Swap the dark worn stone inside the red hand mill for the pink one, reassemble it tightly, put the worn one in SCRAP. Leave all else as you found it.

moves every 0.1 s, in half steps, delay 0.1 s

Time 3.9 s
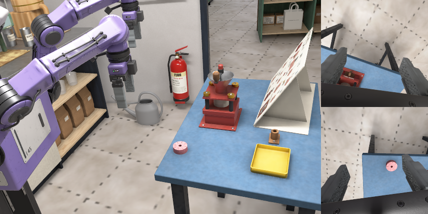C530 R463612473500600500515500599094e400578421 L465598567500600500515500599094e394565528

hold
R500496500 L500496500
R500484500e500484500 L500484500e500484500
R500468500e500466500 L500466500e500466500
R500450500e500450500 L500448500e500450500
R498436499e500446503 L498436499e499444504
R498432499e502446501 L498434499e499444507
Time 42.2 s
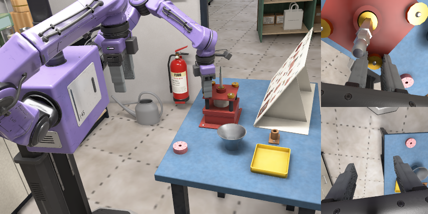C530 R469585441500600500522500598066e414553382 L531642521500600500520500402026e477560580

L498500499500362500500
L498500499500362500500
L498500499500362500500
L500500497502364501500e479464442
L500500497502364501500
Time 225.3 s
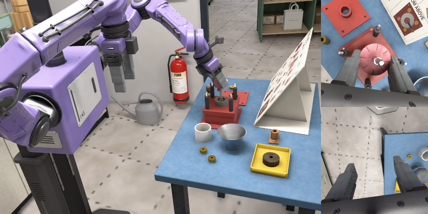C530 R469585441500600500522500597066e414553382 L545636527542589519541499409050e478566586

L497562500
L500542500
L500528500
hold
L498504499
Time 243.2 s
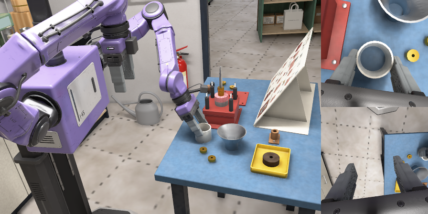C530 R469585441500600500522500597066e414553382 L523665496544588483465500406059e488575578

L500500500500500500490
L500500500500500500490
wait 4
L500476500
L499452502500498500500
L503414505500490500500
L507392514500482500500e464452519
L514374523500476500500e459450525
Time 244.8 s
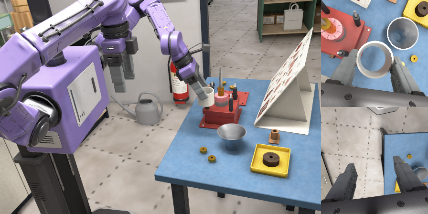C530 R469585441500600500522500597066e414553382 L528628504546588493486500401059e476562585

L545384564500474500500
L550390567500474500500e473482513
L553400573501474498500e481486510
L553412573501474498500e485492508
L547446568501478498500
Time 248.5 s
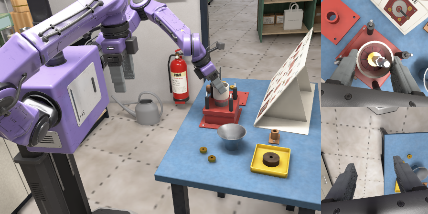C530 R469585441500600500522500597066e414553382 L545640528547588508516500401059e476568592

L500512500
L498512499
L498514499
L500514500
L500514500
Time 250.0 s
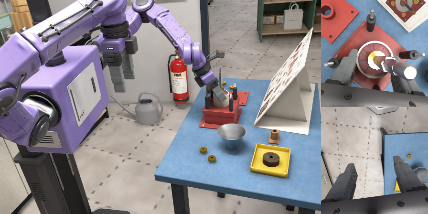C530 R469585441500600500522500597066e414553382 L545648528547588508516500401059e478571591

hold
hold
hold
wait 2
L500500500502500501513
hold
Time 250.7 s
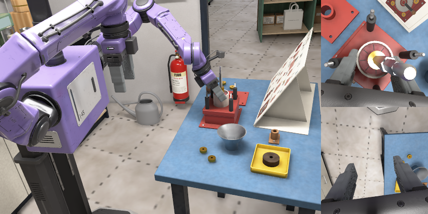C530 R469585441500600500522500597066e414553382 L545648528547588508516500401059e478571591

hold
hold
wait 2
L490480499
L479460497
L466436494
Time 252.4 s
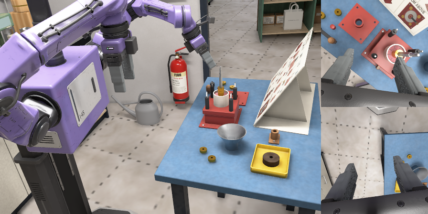C530 R469585441500600500522500597066e414553382 L539620547543590507516500401072e461571607

L563594568499500504500e515548513
L561604555499500504500e526542501
L560610544
L556616533500500503500
L553616525500500503500
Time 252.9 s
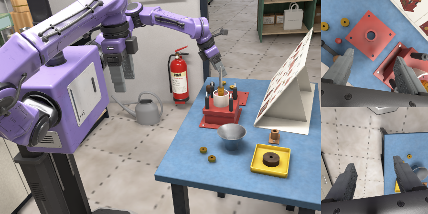C530 R469585441500600500522500597066e414553382 L552640561539592506516500401072e465581610

L544604517500500503500
L535582509499500502500
L520550501
L508522499
hold
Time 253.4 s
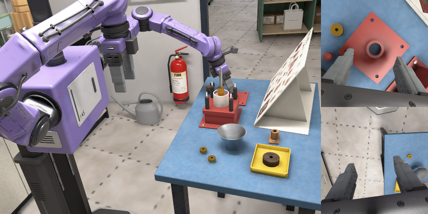C530 R469585441500600500522500597066e414553382 L561660565537593506516500401072e473584604

hold
hold
L507520501500500500482
L514538502
L519552503
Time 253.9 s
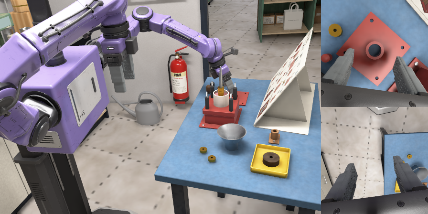C530 R469585441500600500522500597066e414553382 L561661565537593506516500401057e473584604

L519548503e520518486
L513534503
hold
hold
hold
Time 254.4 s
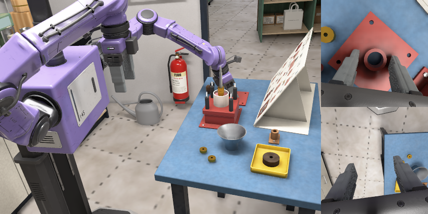C530 R469585441500600500522500597066e414553382 L565670566537593506516500401054e477587601

hold
L501500498500500500460
L500500500500500500460
L500500500500500500460
L500500500500500500490
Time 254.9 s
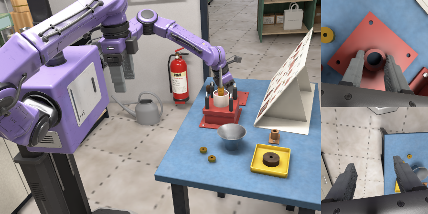C530 R469585441500600500522500597066e414553382 L565670566537593506516500401037e477587601

L500500500500500500490
L500500500500500500490
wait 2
L500480500
L498456499
L498420499
L495396496
L492380488e478470510
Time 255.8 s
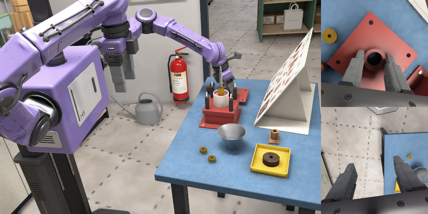C530 R469585441500600500522500597066e414553382 L565665566537593506516500401037e476585602

L489374480e479468506
L484374470
L482374463
L475378452
L471380445
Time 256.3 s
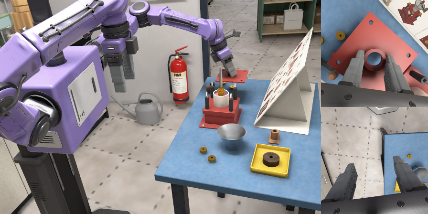C530 R469585441500600500522500597066e414553382 L562639561537593506516500401037e471577603

L467386437e494452476
L466392433
L462400425
L460406418
L454420410
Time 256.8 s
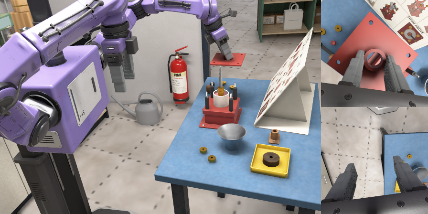C530 R469585441500600500522500597066e414553382 L555615548537593506516500401037e470567598

L454438407
L458472418
L467506434
L479538460e511502491
L490552481
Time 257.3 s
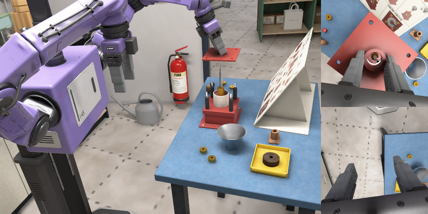C530 R469585440500600500522500597066e414553382 L546604530537593506516500401037e469557588

L497540495
L498520499
hold
hold
hold
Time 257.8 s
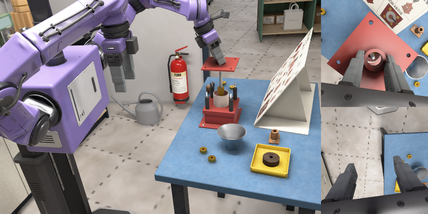C530 R469585441500600500522500597066e414553382 L545611527537593506516500401037e471558589

L502514501
L500534503
L499556502
L499568502
L498578499
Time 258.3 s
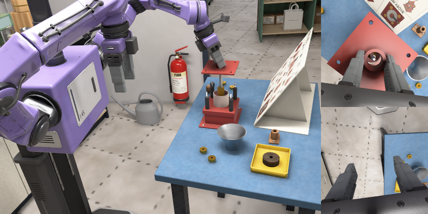C530 R469585441500600500522500597066e414553382 L545616528537593506516500401037e471560589

L498578499
L498568499e516524503
L499552502
L500530500
hold
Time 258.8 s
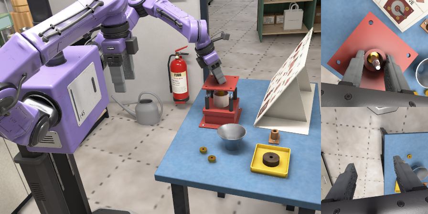C530 R469585441500600500522500597066e414553382 L545632528537593506516500401037e475564590

hold
hold
L497498500
L497500500
L497504500
L498508499
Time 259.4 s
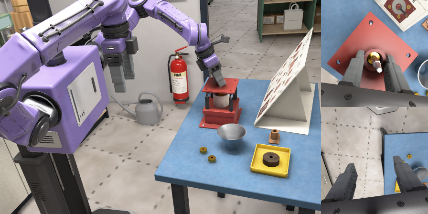C530 R469585441500600500522500597066e414553382 L545634528537593506516500401037e475565590

L498510499
L500510500
L500510500
L500510500
L500510500
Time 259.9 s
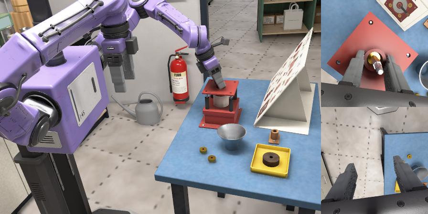C530 R469585441500600500522500597066e414553382 L545636528537593506516500401037e475565590

L500512500
L499512502
L497512500
L498510499
L498512499
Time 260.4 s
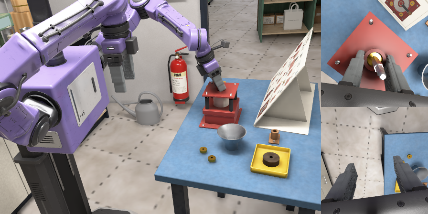C530 R469585441500600500522500597066e414553382 L545639528537593506516500401037e476566590

L500512500
L499514502
L500500500500500500500
hold
hold
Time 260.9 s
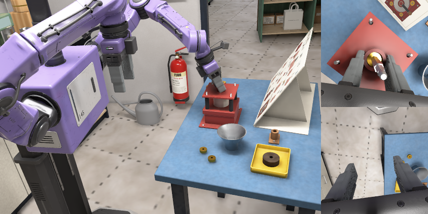C530 R469585441500600500522500597066e414553382 L545639527538592506516500401037e476566589

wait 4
L502500501
hold
hold
L499500502
hold
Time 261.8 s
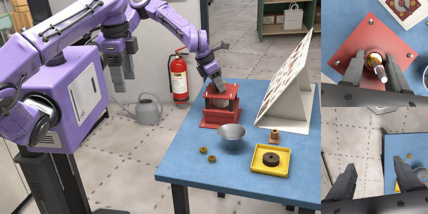C530 R469585441500600500522500597066e414553382 L545640528538592506516500401037e476566589

L496498502
hold
L496498499
hold
L495498496
hold
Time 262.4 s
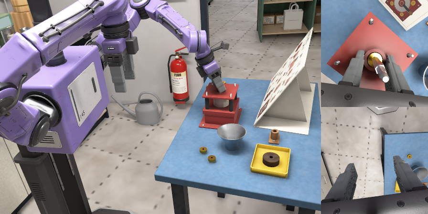C530 R469585441500600500522500597066e414553382 L545640528538592506516500401037e476566590

hold
L500498497
hold
L501498498
hold
L502498501
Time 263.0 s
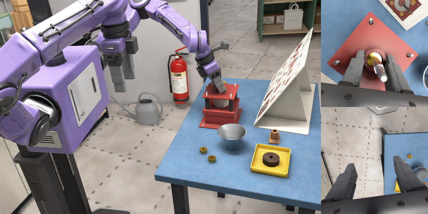C530 R469585441500600500522500598066e414553382 L545640527538592506516500401037e476566589

L499498502
hold
L497498500
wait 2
L500500500
L500502500
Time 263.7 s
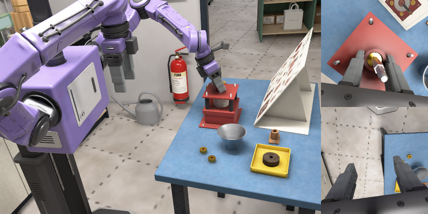C530 R469585441500600500522500597066e414553382 L545640527538592506516500401037e476566589

L500506500
L497506500
L497508500
L498506499
L500508500
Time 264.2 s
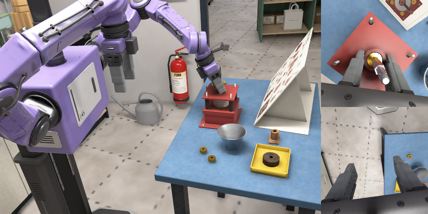C530 R469585441500600500522500597066e414553382 L545641528538592506516500401037e476566589

hold
L500500500
hold
hold
hold
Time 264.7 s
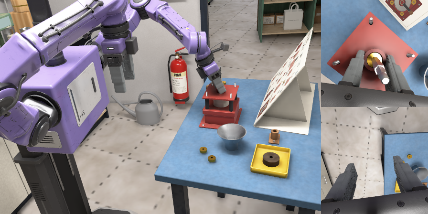C530 R469585441500600500522500597066e414553382 L545641527538592506516500401037e476566589

hold
hold
L500500500500500500517
hold
hold
hold
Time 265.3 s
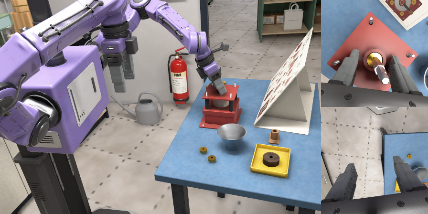C530 R469585441500600500522500597066e414553382 L545641527538592506516500401054e476566589

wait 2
L490480499
L481460497500500503500
L474442496500496503500
L473440495500492503500
L472444486499480504500
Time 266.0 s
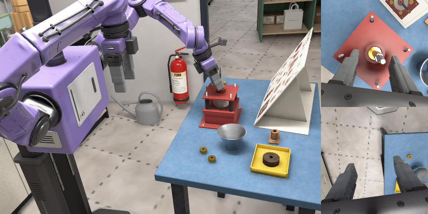C530 R469585441500600500522500597066e414553382 L542634527537593506517500402054e474564590

L470454477499470507500
L466466460496460510500
L465482446496456510500e507462432
L466496436495454512500
L468508433495454512500
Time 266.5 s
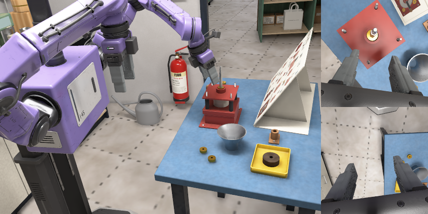C530 R469585441500600500522500597066e414553382 L535626520529595513542499409054e472555581

L471518433494454510500
L473526434494454510500
L474530435492454509500
L477532435492454509500
L477536435491454508500
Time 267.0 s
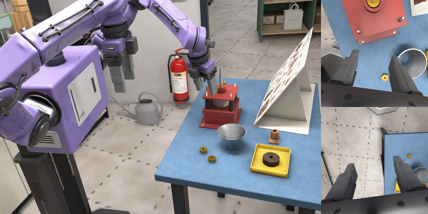C530 R469585441500600500522500597066e414553382 L529631505517597517570500429054e475551564

L479538436489454506500e517512441
L480542438489454506500
L482544439489454506500
L483546440489456504500
L485548442489456504500
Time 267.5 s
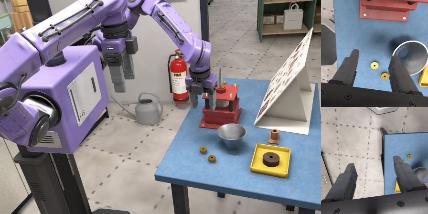C530 R469585441500600500522500597066e414553382 L525639491506599514591500458054e478553550

L485552444489454504500
L487554448487454502500
L488558453487454502500
L490560457487454499500
L492564464489456501500
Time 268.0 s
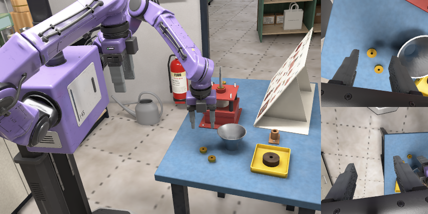C530 R469585441500600500522500597066e414553382 L521651480500600506600500491054e480557540

L494562473490460499500
L498558485492472501500
L498550493493482499500e512520492
L498532499e511516499
hold
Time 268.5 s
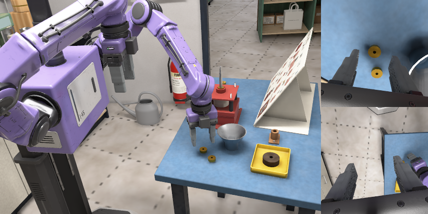C530 R469585441500600500522500597066e414553382 L521663475499600500599500514054e482562534

hold
hold
L500516500500500500482
L500532500
L500544500
L500542500
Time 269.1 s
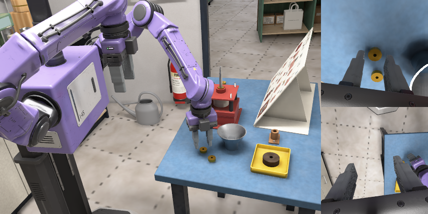C530 R469585441500600500522500597066e414553382 L520667475500600500599500516036e484564533

L500530500
hold
hold
hold
L499500502500500500464
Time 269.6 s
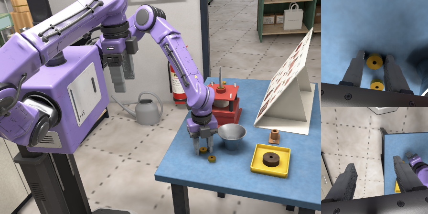C530 R469585441500600500522500597066e414553382 L521673475500600499599500516036e485567532

hold
hold
hold
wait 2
L500480500
L500462500500498500500
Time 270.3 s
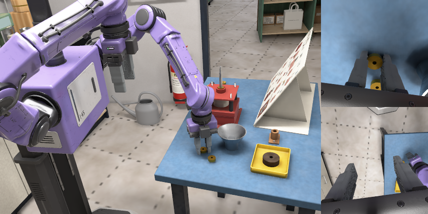C530 R469585441500600500522500597066e414553382 L520673475500600500599500516026e485567532

L500450500500488500500
L500454500500476500500
L502456504500464500500
L505456507500458500500
L508452509500454500500
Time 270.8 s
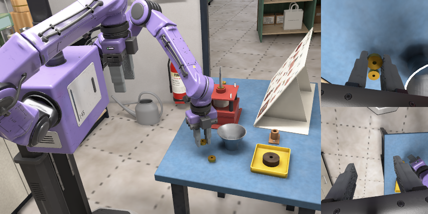C530 R469585441500600500522500597066e414553382 L521663476500600499595500530026e482562533

L508454512500454500500
L511454515500454500500
L512456516500454500500
L515458519502452501500
L517460520502454501500
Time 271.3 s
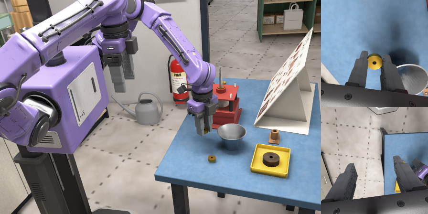C530 R469585441500600500522500597066e414553382 L523653478501600499579500561026e477555534

L518460521500454500500e486484509
L520460523500454500500e488484511
L520462526500454500500
L522464527500454500500
L523466528500454500500
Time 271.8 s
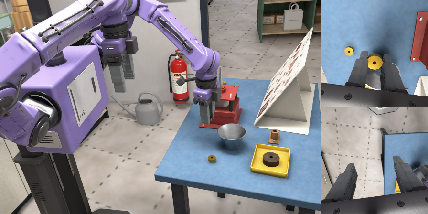C530 R469585441500600500522500597066e414553382 L527645483500600500553500585026e474551535

L523468528500454500500
L525470529500452500500
L525472529500454500500
L526472531500454500500
L526472531500454500500
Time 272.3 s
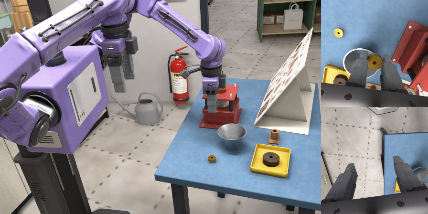C530 R469585441500600500522500597066e414553382 L532638490501600499520500598026e471549536

L526474534502454501500
L528476532500454500500
L526480534501454498500
L529480533501454498500
L528482535500454500500
